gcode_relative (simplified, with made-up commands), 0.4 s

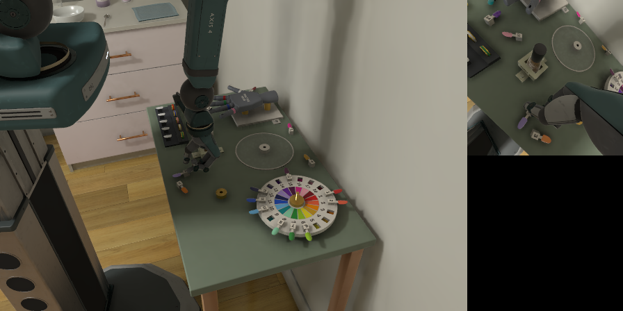R 298 99 832, -57 -18 -80, 76 24 -60, 0, tips 53 45 117, 21 47 121, 5 34 82. Base. Camera 393 -664 1517, 2 77 -64, 100 -4 -2

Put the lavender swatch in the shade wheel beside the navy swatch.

G91 G1 X-1.8 Y-0.6 Z-0.1
M100 (thumb) 1.1 -0.6 0.1
